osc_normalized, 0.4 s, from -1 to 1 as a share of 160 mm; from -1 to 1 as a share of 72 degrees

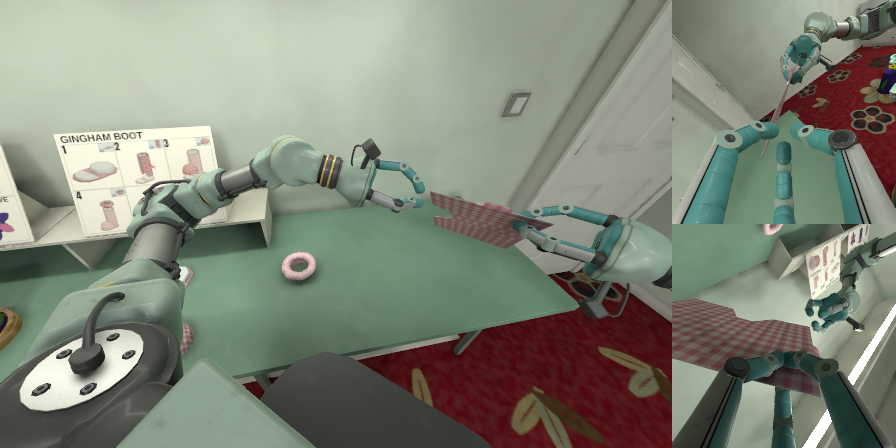R 512 -89 381, 23 97 -13, -38 21 90, 0, tips 0 -6 145, 4 3 145, -9 3 146. L 482 92 395, 38 -89 -26, -92 -40 3, 16, tips 0 16 146, 14 -8 146, -14 -8 145. Base. Head 30 40. Camera 100 43 630, 66 38 -65, 50 -87 0

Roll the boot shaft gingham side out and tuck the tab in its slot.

[0.001, 0.008, 0.002, 0.018, -0.062, 0.033, 0.69, 0.000, 0.000, 0.000, 0.000, 0.000, 0.000, 0.000, 0.000, 0.000, -0.216, -0.246, 0.041, 0.027, -0.068, 0.011, 0.76, 0.000, 0.006, 0.006, 0.015, -0.007, 0.008, -0.014, -0.007, 0.008, 0.000, 0.000, 0.000, 0.000, 0.000]
